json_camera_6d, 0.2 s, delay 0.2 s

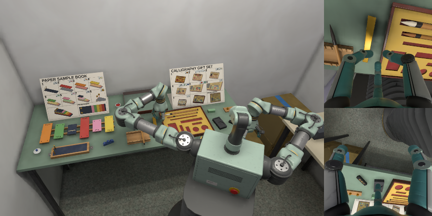R 511 165 1388, -1 74 67, -100 -5 3, 142, tips 0 -82 147, 71 41 147, -71 41 147. L -11 65 1526, -1 74 68, 61 -53 59, 26, tips 0 21 147, 18 -11 147, -18 -11 147. Base. Camera 1159, 1 -74 -67
{"right": {"position": [0.511, 0.165, 1.388], "rotation": [-0.056, 0.672, -0.739, -0.998, -0.048, 0.032], "gripper": 0.142, "thumb": [0.000, -0.082, 0.147], "index": [0.071, 0.041, 0.147], "middle": [-0.071, 0.041, 0.147]}, "left": {"position": [-0.011, 0.065, 1.526], "rotation": [-0.793, -0.416, 0.444, 0.609, -0.532, 0.588], "gripper": 0.026, "thumb": [0.000, 0.021, 0.147], "index": [0.018, -0.011, 0.147], "middle": [-0.018, -0.011, 0.147]}, "base": [0.000, 0.000, 0.000]}

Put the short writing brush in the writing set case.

{"right": {"position": [0.511, 0.165, 1.388], "rotation": [-0.056, 0.672, -0.739, -0.998, -0.048, 0.032], "gripper": 0.142, "thumb": [0.000, -0.082, 0.147], "index": [0.071, 0.041, 0.147], "middle": [-0.071, 0.041, 0.147]}, "left": {"position": [-0.078, 0.099, 1.488], "rotation": [-0.537, -0.571, 0.621, 0.844, -0.357, 0.401], "gripper": 0.027, "thumb": [0.000, 0.021, 0.147], "index": [0.018, -0.011, 0.146], "middle": [-0.019, -0.011, 0.147]}, "base": [0.000, 0.000, 0.000]}
